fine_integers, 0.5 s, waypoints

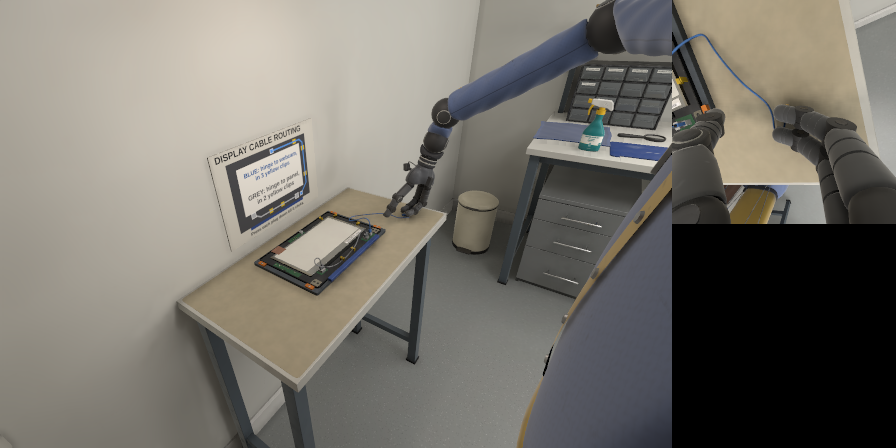R 758 -599 841, 17 28 -95, -23 -92 -31, 64, tips 0 -91 176, 15 -3 167, -15 -4 167. Base. Camera 164 329 1468, 61 -59 -52, -72 -70 -5
75847,-59905,84096,-28099,3628,-1998,6436,0,-9058,17611,1517,-341,16719,-1517,-404,16702,0,0,0

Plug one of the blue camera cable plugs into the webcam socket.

75810,-59900,82821,-28093,3641,-2001,6495,0,-9128,17640,1517,-321,16712,-1517,-333,16782,-4,-2,-5
